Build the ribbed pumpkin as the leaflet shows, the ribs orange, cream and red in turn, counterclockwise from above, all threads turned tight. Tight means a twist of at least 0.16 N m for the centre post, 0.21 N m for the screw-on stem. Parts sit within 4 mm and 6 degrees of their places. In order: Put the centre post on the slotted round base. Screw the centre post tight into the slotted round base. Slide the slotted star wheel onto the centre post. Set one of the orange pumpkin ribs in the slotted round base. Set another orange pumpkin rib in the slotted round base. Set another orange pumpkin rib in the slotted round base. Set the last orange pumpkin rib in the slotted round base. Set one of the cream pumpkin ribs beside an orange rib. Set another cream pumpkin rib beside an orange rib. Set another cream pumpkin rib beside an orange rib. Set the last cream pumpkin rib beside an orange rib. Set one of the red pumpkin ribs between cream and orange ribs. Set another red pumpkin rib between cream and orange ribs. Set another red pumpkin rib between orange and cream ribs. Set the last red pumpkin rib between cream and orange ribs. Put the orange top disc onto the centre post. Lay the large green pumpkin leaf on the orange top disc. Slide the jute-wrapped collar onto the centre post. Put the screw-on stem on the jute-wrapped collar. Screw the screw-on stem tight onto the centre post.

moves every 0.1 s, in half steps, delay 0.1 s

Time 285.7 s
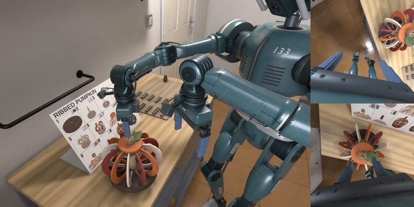C533 R474621393500600500501500600055e510573459 L524601357500600500456500590110e588562317

B470479554
B471480551
B478485539
B489492521
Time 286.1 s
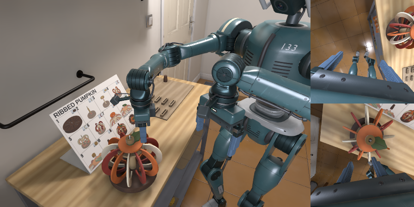C533 R489621385500600500486500599055e515573455 L545600357500600500443500582110e613562326

hold
hold
hold
hold
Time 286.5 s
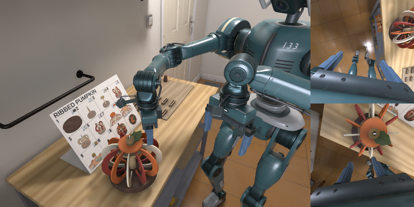C533 R491621384500600500483500599055e515573455 L547601356500600500442500581110e614562327

hold
hold
R501504520500504500500
R505508544500512500500
